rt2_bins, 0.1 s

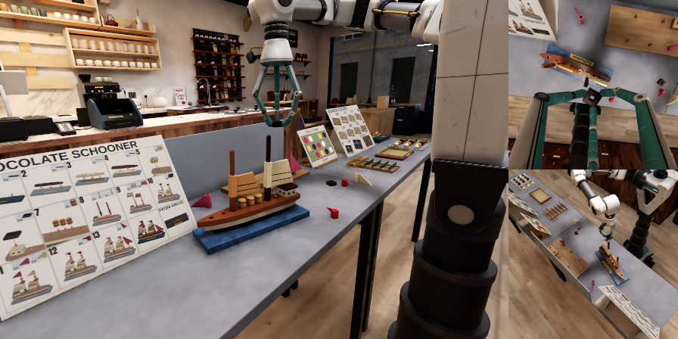R 426 -20 299, 0 -1 -100, -37 -93 1, 30, tips 0 -21 199, 19 11 199, -19 11 199. Base. Camera -14 535 386, 66 -69 -30, -73 -68 -3

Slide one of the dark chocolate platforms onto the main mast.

0 128 132 129 127 128 132 232 128 128 128 128 128 128 128 128 128 128 128 128
